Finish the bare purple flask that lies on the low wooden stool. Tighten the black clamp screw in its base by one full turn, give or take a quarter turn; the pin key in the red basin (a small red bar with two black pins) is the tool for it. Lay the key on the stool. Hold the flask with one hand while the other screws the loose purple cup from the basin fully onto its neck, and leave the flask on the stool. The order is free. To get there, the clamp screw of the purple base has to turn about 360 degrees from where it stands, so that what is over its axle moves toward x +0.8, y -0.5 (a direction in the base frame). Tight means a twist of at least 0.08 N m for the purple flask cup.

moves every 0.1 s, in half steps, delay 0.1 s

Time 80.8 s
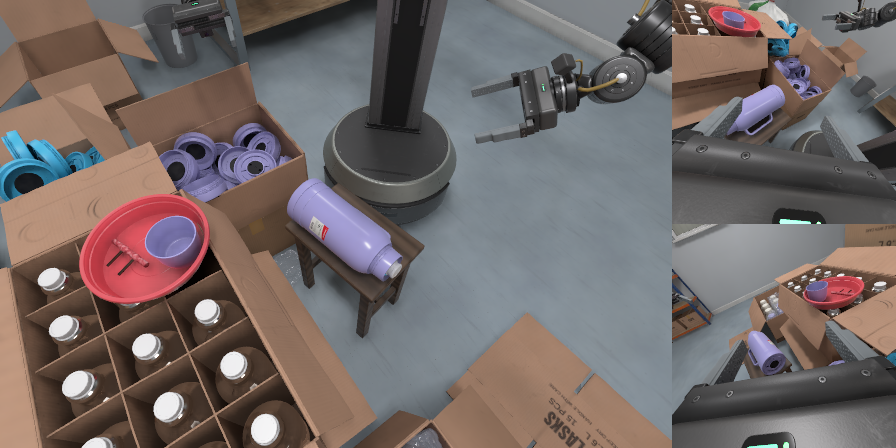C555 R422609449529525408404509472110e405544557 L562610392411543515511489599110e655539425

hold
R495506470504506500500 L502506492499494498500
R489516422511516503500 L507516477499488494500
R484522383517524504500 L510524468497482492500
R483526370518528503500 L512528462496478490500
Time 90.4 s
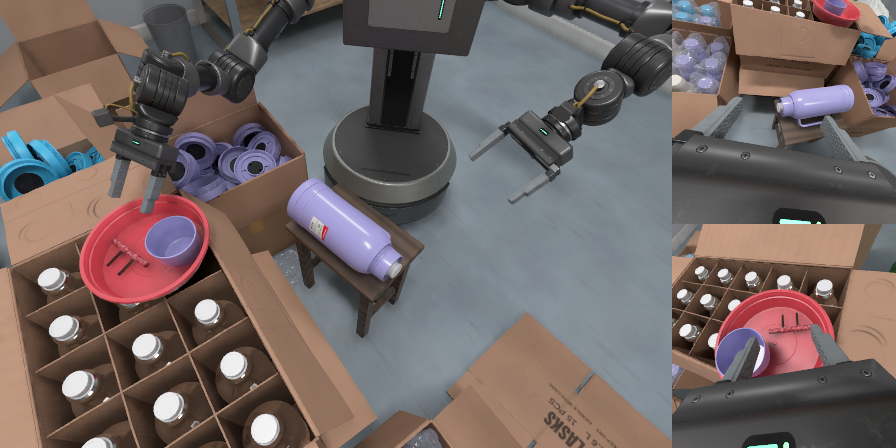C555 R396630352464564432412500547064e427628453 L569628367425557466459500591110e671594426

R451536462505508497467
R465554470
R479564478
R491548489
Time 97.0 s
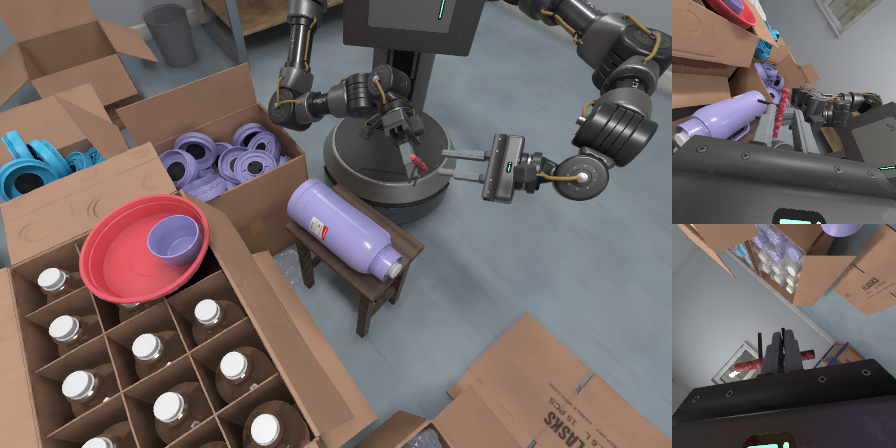C555 R536636375522538410543579544004e465656454 L545619369412525541521444580024e633592406

hold
hold
L498500501
hold
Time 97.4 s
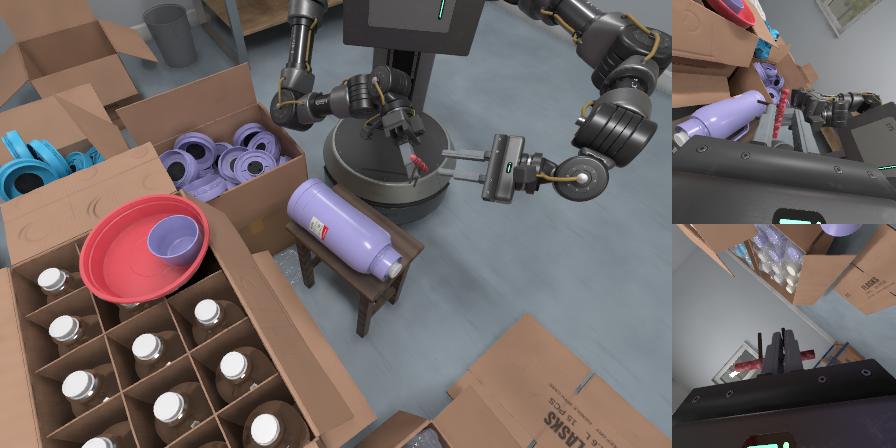C555 R536637375522538410543579544004e465657455 L545619369412525541521444580024e633592406

L499500503
hold
hold
hold
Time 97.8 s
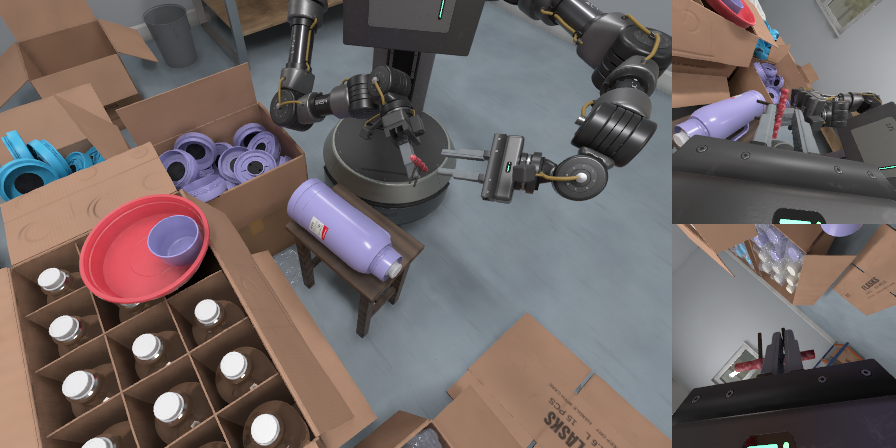C555 R536637375522538410543579544004e465656454 L544619370412525541521444580024e633592406

L479504508
L458510516
L448514523
L452514521
L459510518
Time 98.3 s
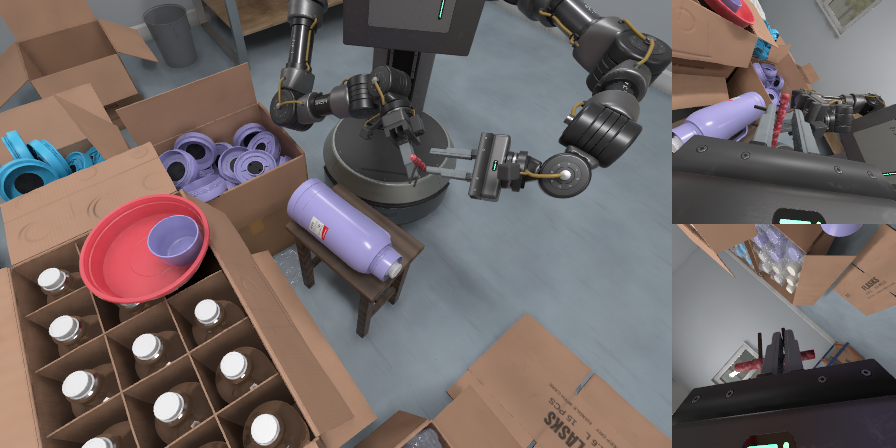C555 R536637375521538410543579544004e465656454 L538620372412525541521444580024e631595406

L465510515
L478506509
hold
hold
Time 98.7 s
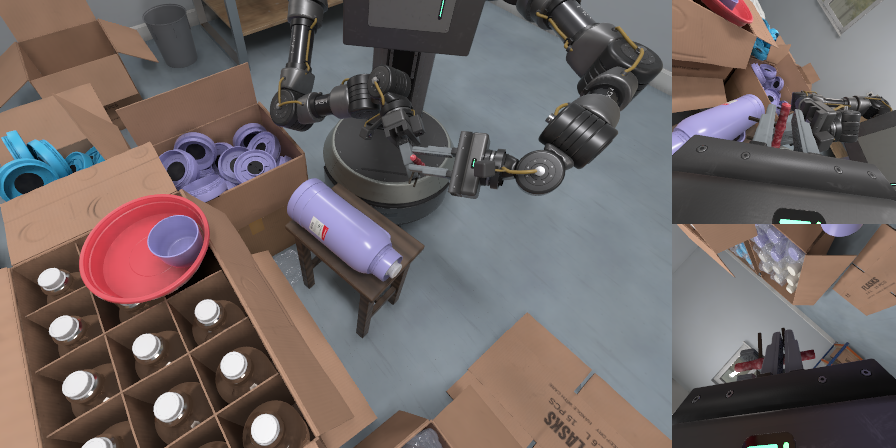C555 R536637375522538410543579544004e465656454 L532622375412525541521444580024e629599405

hold
L500498500498500501476
hold
hold
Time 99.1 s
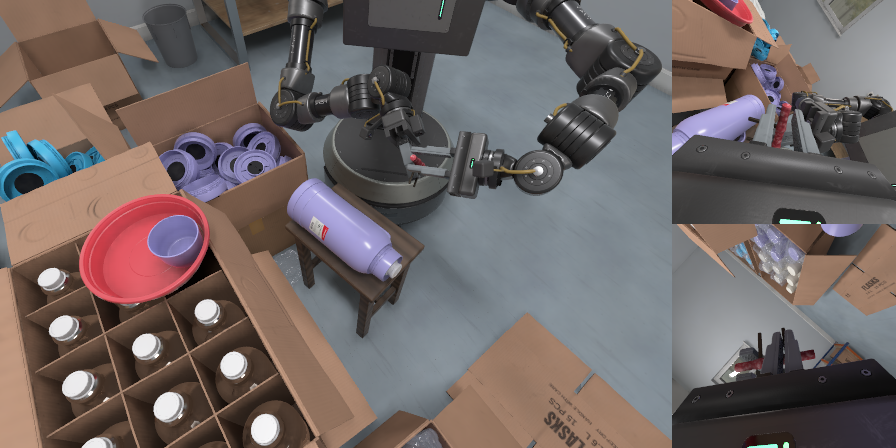C555 R536637375522538410543579544004e465656454 L531622375412525541521444580024e629599405

hold
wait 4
R500498500500500500512
hold
hold
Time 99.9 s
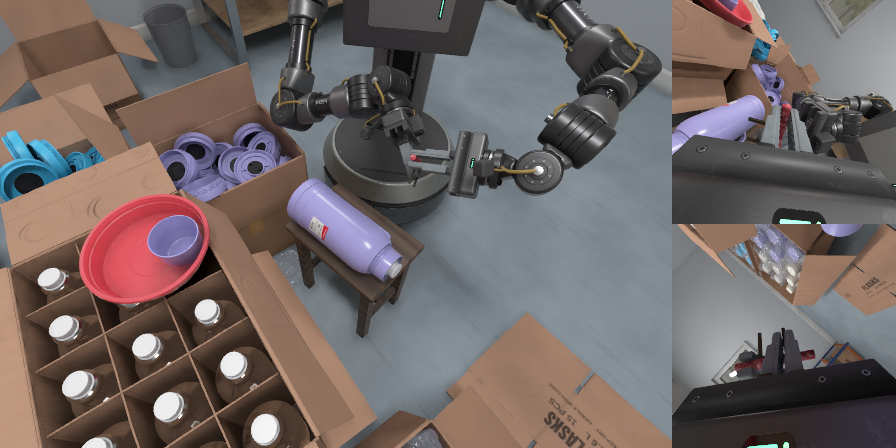C555 R536637375521538410543579544004e465656454 L531622375412525541521445580012e629599405

hold
R498494515
R490484541501500497500
R484472554503506486540 L498496501499494503500
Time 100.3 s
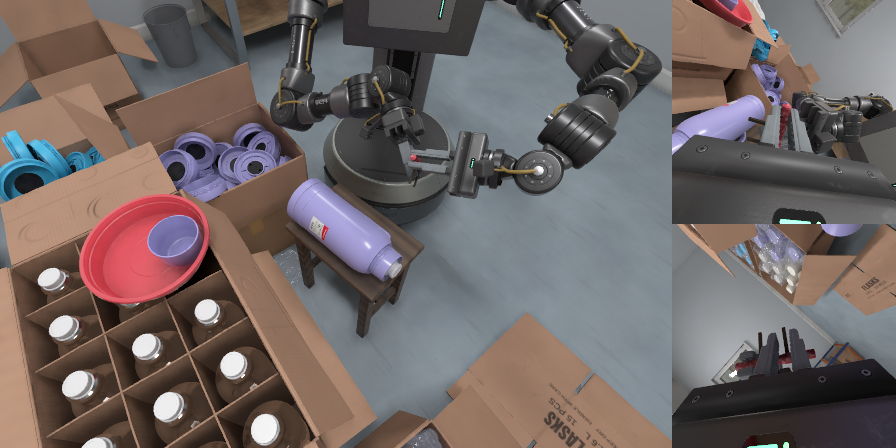C555 R536636376522538410543579544016e465656454 L532622375412525541521445580012e629599405

R485468547509514469540 L497492499499488506500
R488466526516526446540 L498488497496480509500
R494468509521536424540 L496482493494472513500
R493466500523542408540 L493476493493466516500
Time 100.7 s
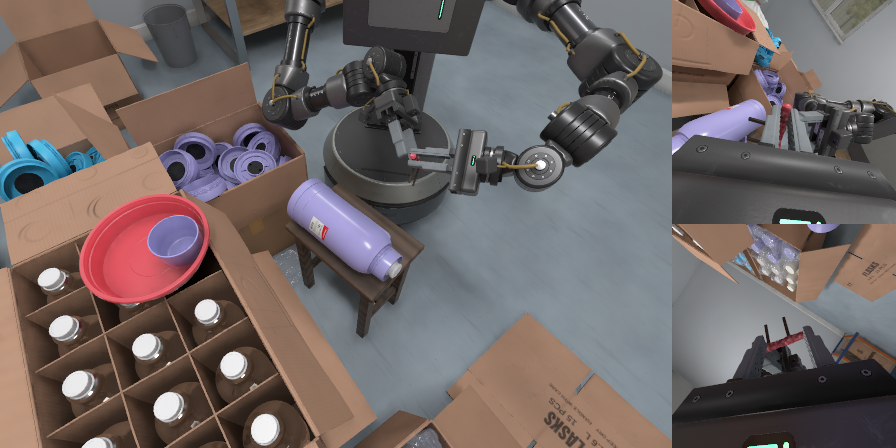C555 R533631384521538410561567543059e461653453 L531621375409523534518446582012e634603407

R492466495524546403536 L495474492494464518500
R491468494524546403500 L496474490493462519500
R493466493524548403500 L496474490493462519500
R494466494523546404500 L497474492493464519500
